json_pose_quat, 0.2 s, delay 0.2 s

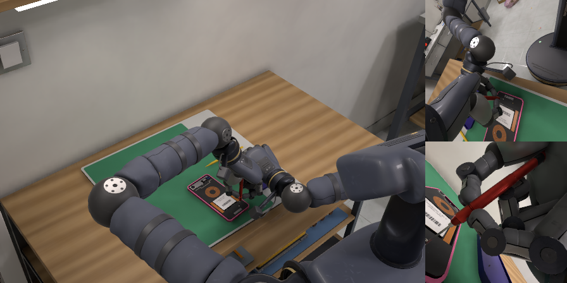R 608 -21 835, 77 -5 -64, 62 31 72, 0, tips 35 65 102, 21 42 64, 5 40 64, -10 38 59, -22 38 55. L 483 50 844, 10 16 -98, 33 92 18, 0, tips 18 -36 106, 18 -57 108, 6 -45 63, -10 -43 56, -22 -42 51. Base. Camera -283 470 1796, 69 -31 -66, -39 -92 2
{"right": {"position": [0.608, -0.021, 0.835], "rotation": [0.356, 0.541, 0.725, 0.234], "gripper": 0.000, "thumb": [0.035, 0.065, 0.102], "index": [0.021, 0.042, 0.064], "middle": [0.005, 0.040, 0.064], "ring": [-0.010, 0.038, 0.059], "little": [-0.022, 0.038, 0.055]}, "left": {"position": [0.483, 0.050, 0.844], "rotation": [0.035, 0.173, 0.980, 0.088], "gripper": 0.000, "thumb": [0.018, -0.036, 0.106], "index": [0.018, -0.057, 0.108], "middle": [0.006, -0.045, 0.063], "ring": [-0.010, -0.043, 0.056], "little": [-0.022, -0.042, 0.051]}, "base": [0.000, 0.000, 0.000]}

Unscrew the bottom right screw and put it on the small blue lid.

{"right": {"thumb": [0.034, 0.065, 0.102], "index": [0.021, 0.042, 0.065], "little": [-0.022, 0.037, 0.055]}, "left": {"position": [0.483, 0.051, 0.843], "rotation": [0.028, 0.114, 0.989, 0.089], "thumb": [0.018, -0.044, 0.102], "index": [0.019, -0.051, 0.104], "ring": [-0.011, -0.042, 0.056], "little": [-0.022, -0.041, 0.052]}}
